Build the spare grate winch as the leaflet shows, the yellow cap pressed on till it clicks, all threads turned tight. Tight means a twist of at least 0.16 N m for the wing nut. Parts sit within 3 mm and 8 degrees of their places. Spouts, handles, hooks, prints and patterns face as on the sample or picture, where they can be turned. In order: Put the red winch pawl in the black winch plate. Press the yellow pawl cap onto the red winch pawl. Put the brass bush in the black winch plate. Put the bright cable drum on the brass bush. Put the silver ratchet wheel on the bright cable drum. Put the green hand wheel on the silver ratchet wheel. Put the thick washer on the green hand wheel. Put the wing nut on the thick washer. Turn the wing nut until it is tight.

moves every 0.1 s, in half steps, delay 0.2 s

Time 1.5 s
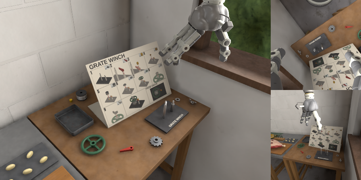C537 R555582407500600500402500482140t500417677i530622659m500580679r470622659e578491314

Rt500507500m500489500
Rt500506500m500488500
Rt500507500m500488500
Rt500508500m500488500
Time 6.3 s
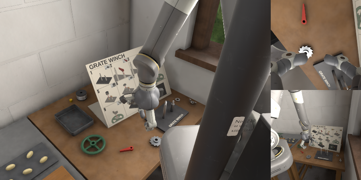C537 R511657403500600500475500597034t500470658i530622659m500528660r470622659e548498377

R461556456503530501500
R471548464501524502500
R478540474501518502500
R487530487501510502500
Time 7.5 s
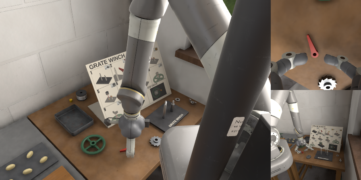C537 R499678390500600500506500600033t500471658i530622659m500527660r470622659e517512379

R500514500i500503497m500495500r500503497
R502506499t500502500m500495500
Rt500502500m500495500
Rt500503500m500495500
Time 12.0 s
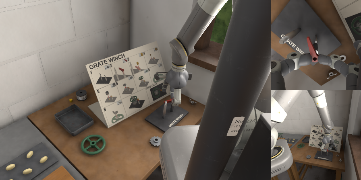C537 R549663446501600499498501600010t500480657i530594677m500514660r470595677e568511398

R500510500
hold
hold
Rt500507497m500488494
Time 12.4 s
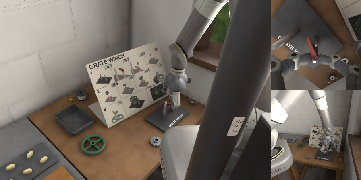C537 R549666446501600499498501600010t500480657i530594677m500514660r470595677e568512400

R500500500t500500501m500499500
Rt500498500m500501500
Rt500497500m500503500
Rt500496499m500503499
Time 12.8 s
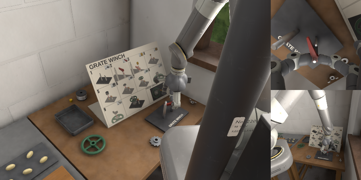C537 R549665446501600499498501600013t500479658i530594677m500515660r470595677e568512400

Rt500494500i500509496m500507500r500509496
Ri500517491r500517491
Rt500499500i500523486r500517490
R502498499i500520486m500503500r500513491
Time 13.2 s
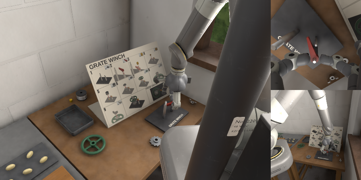C537 R549666446501600499498501600023t500474657i530602673m500521660r470603673e568512400

R502486499r500511492
R500474500t500500501i500508493r500512490
R496462498i500505496
R489454495500498500500
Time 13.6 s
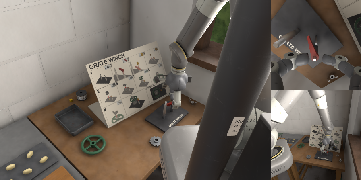C537 R549663446501600499498501600026t500474657i530621660m500523660r470620661e568510398

R473442489500492500500r500505496e503468462
R454434482500488500500r500505496
R438430476500484500500
R426434473498482501500r500504497
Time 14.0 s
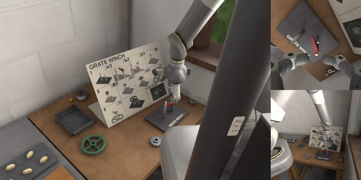C537 R543650444501600500493500600026t500474658i530625657m500524660r470621660e568503389

R419440473498484501500
R414446473501484502500
R411450471501484502500
R409452469498484501500
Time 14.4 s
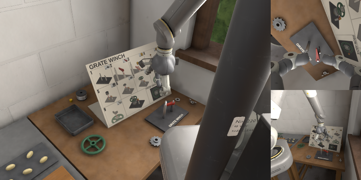C537 R528638439500600500481500598026t500474658i530625657m500524660r470624658e564498381

R411452471498484501500
R413448472501484502500
R415448470501484502500
R412448470500484500500
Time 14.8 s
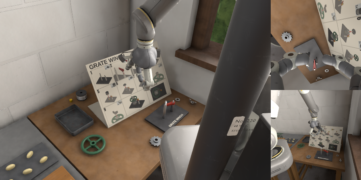C537 R505625431500600501468499595026t500474658i530625657m500524660r470624658e557494373

R412452473500484500500
R408456475498484501500
R405460477498484501500
R402464479500484500500
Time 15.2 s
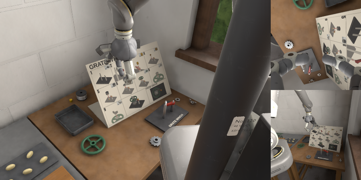C537 R486614425499600501456498590026t500474658i530625657m500524660r470624658e552494371

R401470482500484500500
R400474483500484500500e459526532
R398478484500484500500
R397482487500484500500
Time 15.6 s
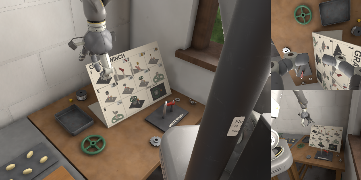C537 R463607421500600501445499584026t500474658i530625657m500524660r470624658e543498376

R396482485498484501500
R396480485498484501500
R402478487500484500500
R407480488501484502500
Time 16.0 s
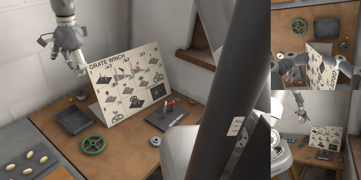C537 R443603418500600500437500577026t500474658i530625657m500524660r470624658e533505381

R423486489501488502500
R441492491501490502500
R462500494
R479506497500498500500
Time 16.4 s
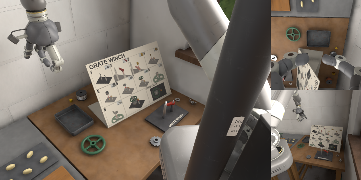C537 R423600415500600500428500569026t500474658i530625657m500524660r470624658e515516383

hold
hold
R502500499
hold
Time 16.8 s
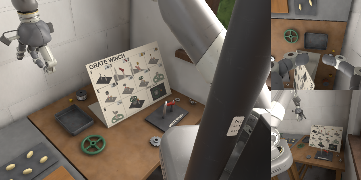C537 R420600415501600500427500569026t500474658i530625657m500524660r470624658e512519383

R500500500 B500500499
B500500489
B500500472
R503500505 B500500455
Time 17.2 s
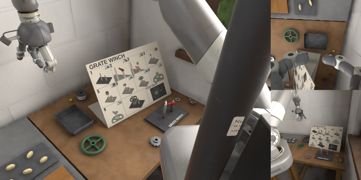C537 R421600416501600500428500569026t500474658i530625657m500524660r470624658e513519384

R504500507 B500500445
B500500443
B500500450
B500500464
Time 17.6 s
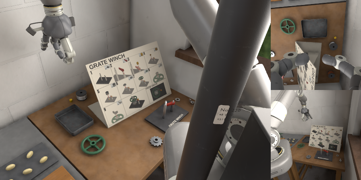C537 R438600439501600500440500580026t500474658i530625657m500524660r470624658e524519391

B500500483
R498500497
R497500495 B503500502
B505500501
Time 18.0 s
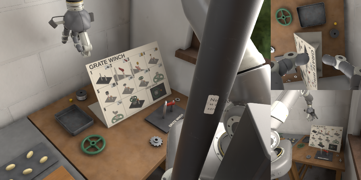C537 R447600447500600500446500584026t500474658i530625657m500524660r470624658e529519394

B507500500
B508500500
B509500501
B509500501
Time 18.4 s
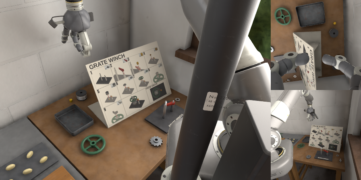C537 R447600449500600500445500584026t500474658i530625657m500524660r470624658e529519396

B509500500
B509500500
B508500500
B506500500
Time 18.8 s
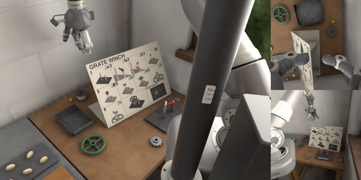C537 R447600453500600500445500584026t500474658i530625657m500524660r470624658e530519401

B504500500
hold
hold
hold
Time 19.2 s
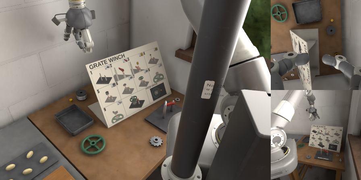C537 R448600455500600500445500584026t500474658i530625657m500524660r470624658e530519403

hold
hold
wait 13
B495500499
B482500498
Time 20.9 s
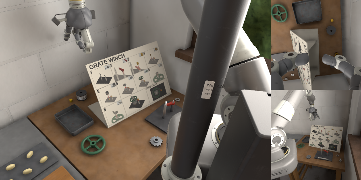C537 R448600455500600500445500584026t500474658i530625657m500524660r470624658e530519403

B466500497
B455500495
B452500495
B457500495
